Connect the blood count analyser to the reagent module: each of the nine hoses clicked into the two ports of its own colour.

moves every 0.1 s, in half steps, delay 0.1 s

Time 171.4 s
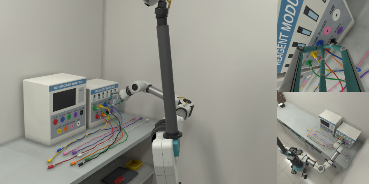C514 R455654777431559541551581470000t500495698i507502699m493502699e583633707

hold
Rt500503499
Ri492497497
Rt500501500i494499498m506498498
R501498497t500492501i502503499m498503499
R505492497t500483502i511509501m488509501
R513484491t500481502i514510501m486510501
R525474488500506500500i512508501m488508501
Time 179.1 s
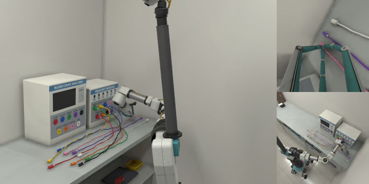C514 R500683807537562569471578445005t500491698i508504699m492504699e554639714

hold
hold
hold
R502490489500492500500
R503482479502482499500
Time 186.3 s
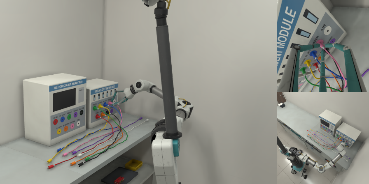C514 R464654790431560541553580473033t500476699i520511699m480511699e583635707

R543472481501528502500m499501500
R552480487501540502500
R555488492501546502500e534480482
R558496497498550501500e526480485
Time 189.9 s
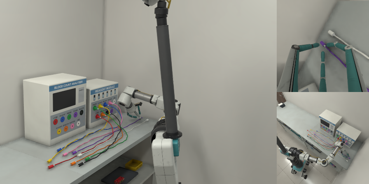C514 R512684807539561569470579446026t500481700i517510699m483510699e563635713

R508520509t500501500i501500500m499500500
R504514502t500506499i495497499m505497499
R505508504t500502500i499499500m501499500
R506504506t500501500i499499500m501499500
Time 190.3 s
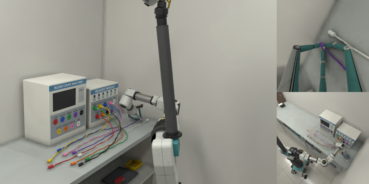C514 R514689811539561569470579446017t500486699i513508699m487508699e563635713

R506500506t500505498i494497498m505497498
Rt500510497i489494496m511494496
Rt500509497i489494496m512494496
R499496496t500495503i505503503m496503503
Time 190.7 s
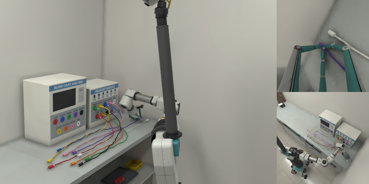C514 R514689812539561569470579446007t500490697i509505697m491505697e563635713

Rt500493503i506504503m495504503
Rt500493502i506504503m494504503
Rt500498500
Rt500501499i503504501m496504501
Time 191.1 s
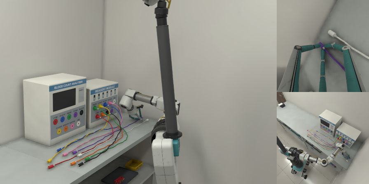C514 R514689812539561569470579447016t500483700i512506699m488506699e563635713

Ri503504501m497504501
Rt500501500
R501500497t500504500i496499500m504499500
R502504496t500505500
Rt500505500i495499500m505499500
Rt500499500i496499500m504499500
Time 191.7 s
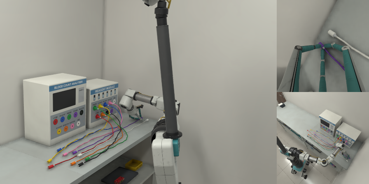C514 R514689812538561569470579447009t500488700i510504699m490504699e563635713

Rt500502499i498500499m502500499
Rt500507497i493498497m507498497
R502500499t500509497i492497497m508497497
hold
Rt500507498i492497497m508497497
R502498499
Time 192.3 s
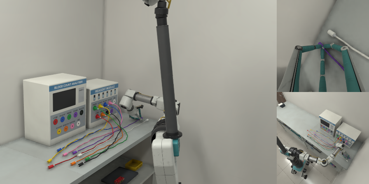C514 R514689811538561569470579447007t500489699i508503699m491503699e563635713

R502494499
R502490499t500508498i491496497m509496497
R502480496t500509497i490495496m510495496
R500464493t500509497i488494495m512494495
R497452488
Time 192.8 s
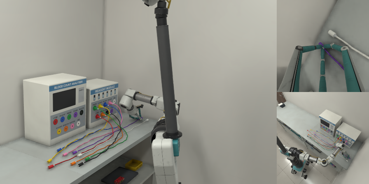C514 R514687811538561569470579446005t500492698i508504699m492504699e563635713

R494448484
R496458486
R499472491
hold
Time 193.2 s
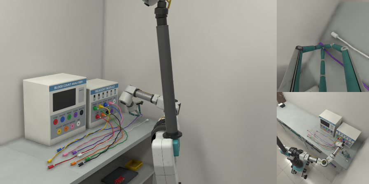C514 R513681810538561569470579446005t500492698i508504699m492504699e563634713

hold
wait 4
R499496496
hold
hold
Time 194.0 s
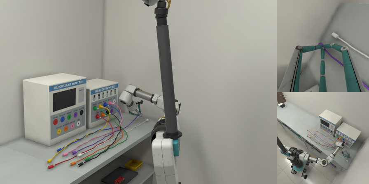C514 R513680810538561569470579446005t500492698i508504699m492504699e563634713

R501498497
hold
hold
R498476489
R494454480500498500500
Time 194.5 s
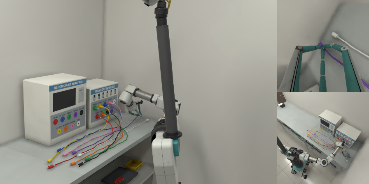C514 R513681810539561569470579446005t500492698i508504699m492504699e563634713

R486430476500490500500
R483420478500478500500
R483424482501466502500e539486490
R484432487501456502500e557482484
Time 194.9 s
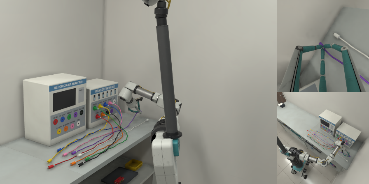C514 R510671807534561571474579444005t500492698i508504699m492504699e567632712

R487440487501452502500e566482480
R485444488501450502500
R483446489502448503500
R481450489504448502500
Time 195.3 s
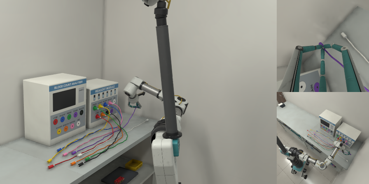C514 R506662806516561577487579440005t500492698i508504699m492504699e575630709

R476454485503448501500
R473458482503448501500
R470470477501448502500
R467482472501448502500
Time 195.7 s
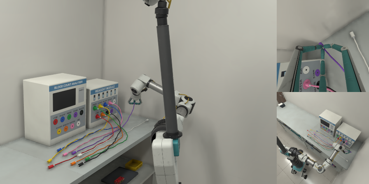C514 R500654804490560579506580440005t500492698i508504699m492504699e587627704

R466498470501448502500e540512481
R467512469502448503500
R471522471502448503500
R474528472502448503500
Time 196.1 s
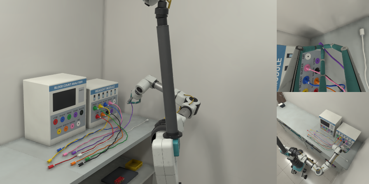C514 R493655799467559574522581445005t500492698i508504699m492504699e594628700

R475532473501448502500
R476536475501448502500
R477538480501450502500
R476538482501450502500e501558504
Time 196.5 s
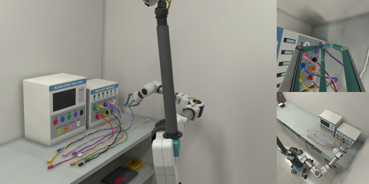C514 R487661795447559562536581454005t500492698i508504699m492504699e598632698

R471540486501450502500
R465542487502452503500
R456540491502464503500
R450534497
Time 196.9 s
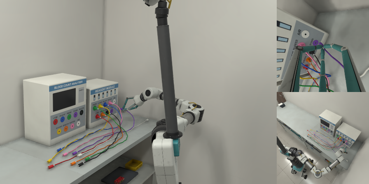C514 R481668792432558545546582466005t500492698i508504699m492504699e597641700

R458522502
R471512503
hold
R496498498
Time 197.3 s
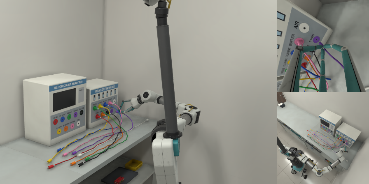C514 R475672792429557542548582469005t500492698i508504699m492504699e593642702

hold
hold
hold
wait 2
R489496502
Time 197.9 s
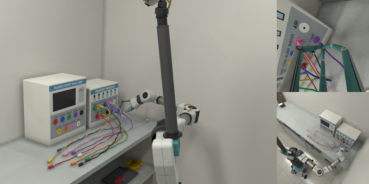C514 R474672792429557542548582469005t500492698i508504699m492504699e593642702

R478496510502500499500
R470496513
R473496513
R479494509
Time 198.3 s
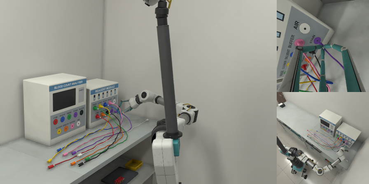C514 R471672794429557542548582469005t500492698i508504699m492504699e590641704

R487494506500502500500
R489496502
R491496501
R488494503
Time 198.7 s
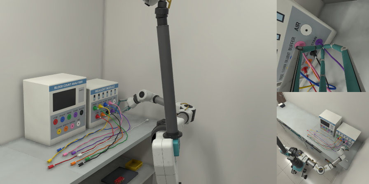C514 R468672796430557542548582469005t500492698i508504699m492504699e586641705

R483492504
R476492507
R470490508
R471492510t500507498i487492495m513491495
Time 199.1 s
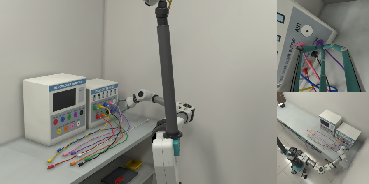C514 R467671797430558542548582469005t500494697i508506699m492506699e584640707

R470492508
R473496506
R481496503
R492500498
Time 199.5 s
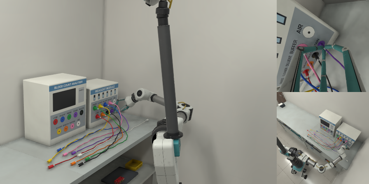C514 R465671797431558542549581468005t500497697i508509699m492510699e582640707

R502504496
R508506494
R512504492e509512496
hold
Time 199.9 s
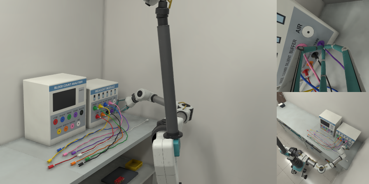C514 R466672797430558542548582469004t500495697i508506699m492506699e584641707

hold
R506498494i486492494
hold
Rt500505498i489494496m511494496
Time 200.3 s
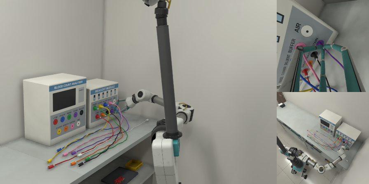C514 R466672797430557542548582469003t500493698i508503699m492504699e585641706

Rt500503499i492498497m508497497
Ri493498498
hold
R501498497t500501500i495499498m506499498
R499496498t500493501i503504500m498504500
R502490496t500484502i512509501m489509501
